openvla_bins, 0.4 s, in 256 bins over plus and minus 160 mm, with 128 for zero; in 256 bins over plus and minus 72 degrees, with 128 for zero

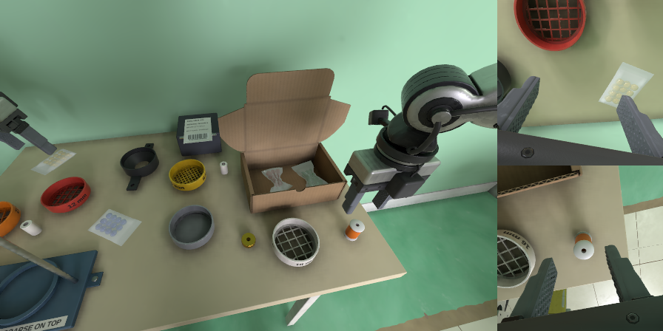R 214 71 388, 0 70 71, 98 -13 13, 52. L -486 -44 469, 7 56 83, -97 -14 18, 82. Base. Head 1 45. Camera 426, 0 -70 -71

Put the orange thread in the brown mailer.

128 128 128 128 128 128 121 72 123 154 135 136 137 191 128 128 128 128 128
